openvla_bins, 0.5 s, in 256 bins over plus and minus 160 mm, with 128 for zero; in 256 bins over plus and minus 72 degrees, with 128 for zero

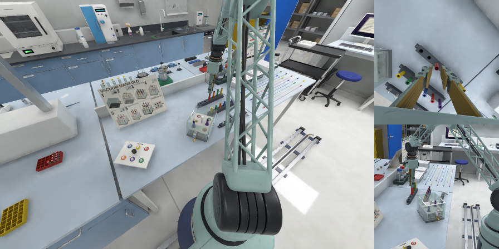R 200 -298 1063, 0 67 74, 40 -68 62, 29. Base. Head -33 48. Camera 727, 0 -67 -74

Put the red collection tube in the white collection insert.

128 137 138 128 128 128 43 128 128 128 128 128
